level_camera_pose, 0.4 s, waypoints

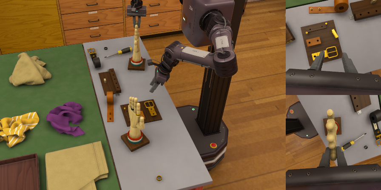R -29 1021 1751, 0 100 0, -100 0 8, 15. L 57 1151 1340, -43 90 3, 6 0 100, 46. Camera 1295, 0 67 74, 100 -1 0
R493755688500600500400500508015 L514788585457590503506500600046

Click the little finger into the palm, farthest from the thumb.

R493755688500600500400500508000 L515788585457590503506500600046
